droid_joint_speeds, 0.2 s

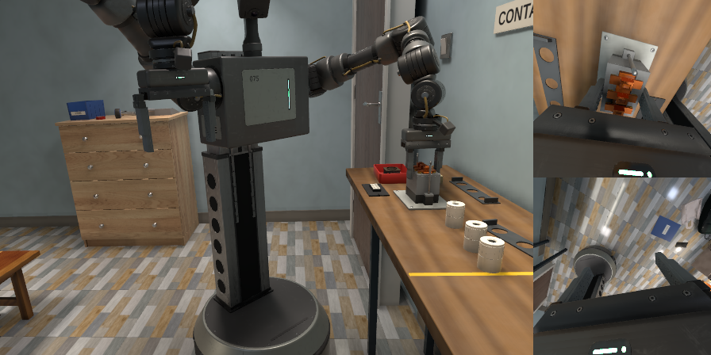R joints -23 136 20 106 -66 37 131, 447 -472 1064, 0 0 -100, 0 -100 0, 110. L joints 109 13 -120 86 -66 21 -61, 578 146 895, 0 0 -100, -68 -73 0, 58. Torso joints 659. Base. Camera 1037 -747 1160, -76 60 -27, 63 78 -5

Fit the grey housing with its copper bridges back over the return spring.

[0.01, -0.01, 0.00, 0.01, 0.00, 0.00, 0.00, 0.00, 0.01, 0.00, 0.01, 0.02, 0.00, 0.00, 0.01, 0.32, 0.000, 0.000, 0.000, 0.00]
